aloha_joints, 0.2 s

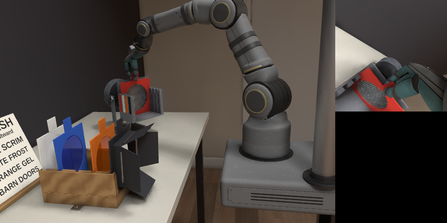R joints 36 21 12 80 -17 43 13, 538 -261 232, -3 -8 -100, 84 -54 2, 3, tips 13 31 105, 18 47 105, 4 47 105. Torso joints 468. Base. Camera 117 882 413, 24 -94 -26, -97 -23 -6
[0.634, 0.371, 0.204, 1.389, -0.292, 0.748, 0.220, 0.03, 0.013, 0.031, 0.105, 0.018, 0.047, 0.105, 0.004, 0.047, 0.105, 0.468, 0.000, 0.000, 0.000]

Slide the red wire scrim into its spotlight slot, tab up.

[0.634, 0.377, 0.204, 1.385, -0.292, 0.750, 0.219, 0.21, 0.013, 0.026, 0.104, 0.018, 0.056, 0.105, 0.004, 0.056, 0.105, 0.468, 0.000, 0.000, 0.000]
